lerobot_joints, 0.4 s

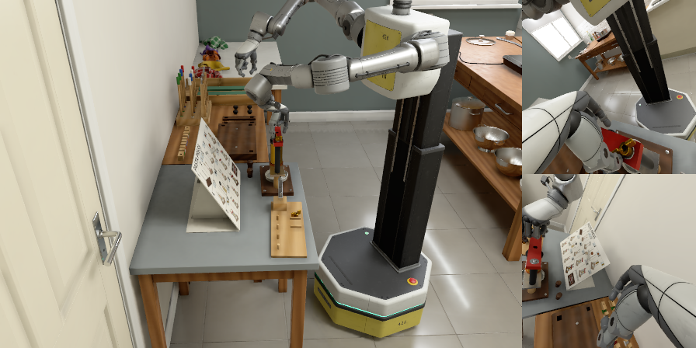R joints -4 106 -11 133 75 -34 27, 498 -420 371, 0 0 -100, 91 42 0, 20, tips 16 26 122, 17 76 123, 7 47 80, -11 43 71. L joints 86 26 -87 93 125 -65 -80, 494 -67 249, 0 1 -100, 87 49 0, 34, tips 12 -14 134, 16 -81 135, 7 -47 80, -11 -43 71. Torso joints 854. Base. Camera 1132 1392 1007, -31 -80 -51, -93 36 0
{"right_j1.pos": -4.2, "right_j2.pos": 106.1, "right_j3.pos": -10.6, "right_j4.pos": 132.6, "right_j5.pos": 75.3, "right_j6.pos": -33.5, "right_j7.pos": 26.7, "right_grip.pos": 19, "right_thumb_x.pos": 15.6, "right_thumb_y.pos": 25.7, "right_thumb_z.pos": 122.1, "right_index_x.pos": 17.2, "right_index_y.pos": 75.5, "right_index_z.pos": 123.4, "right_middle_x.pos": 6.9, "right_middle_y.pos": 47.3, "right_middle_z.pos": 80.0, "right_ring_x.pos": -10.6, "right_ring_y.pos": 43.3, "right_ring_z.pos": 71.0, "left_j1.pos": 85.5, "left_j2.pos": 25.9, "left_j3.pos": -87.4, "left_j4.pos": 92.8, "left_j5.pos": 125.1, "left_j6.pos": -64.8, "left_j7.pos": -80.4, "left_grip.pos": 33, "left_thumb_x.pos": 12.5, "left_thumb_y.pos": -13.6, "left_thumb_z.pos": 134.5, "left_index_x.pos": 16.4, "left_index_y.pos": -80.6, "left_index_z.pos": 135.0, "left_middle_x.pos": 7.0, "left_middle_y.pos": -46.9, "left_middle_z.pos": 80.4, "left_ring_x.pos": -10.7, "left_ring_y.pos": -43.1, "left_ring_z.pos": 70.9, "t1.pos": 853.9, "forward.pos": 0.0, "left.pos": 0.0, "turn_left.pos": 0.0}

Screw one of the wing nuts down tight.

{"right_j1.pos": -5.6, "right_j2.pos": 107.5, "right_j3.pos": -10.2, "right_j4.pos": 132.7, "right_j5.pos": 75.2, "right_j6.pos": -31.8, "right_j7.pos": 27.1, "right_grip.pos": 19, "right_thumb_x.pos": 15.4, "right_thumb_y.pos": 25.4, "right_thumb_z.pos": 122.1, "right_index_x.pos": 16.8, "right_index_y.pos": 76.3, "right_index_z.pos": 123.4, "right_middle_x.pos": 6.9, "right_middle_y.pos": 47.4, "right_middle_z.pos": 79.6, "right_ring_x.pos": -10.5, "right_ring_y.pos": 43.4, "right_ring_z.pos": 70.6, "left_j1.pos": 85.6, "left_j2.pos": 25.6, "left_j3.pos": -87.3, "left_j4.pos": 93.4, "left_j5.pos": 125.3, "left_j6.pos": -64.5, "left_j7.pos": -80.1, "left_grip.pos": 16, "left_thumb_x.pos": 18.7, "left_thumb_y.pos": -47.1, "left_thumb_z.pos": 127.5, "left_index_x.pos": 16.3, "left_index_y.pos": -80.7, "left_index_z.pos": 135.0, "left_middle_x.pos": 6.2, "left_middle_y.pos": -46.9, "left_middle_z.pos": 80.3, "left_ring_x.pos": -10.7, "left_ring_y.pos": -43.1, "left_ring_z.pos": 71.0, "t1.pos": 853.9, "forward.pos": -0.1, "left.pos": 0.0, "turn_left.pos": 0.0}
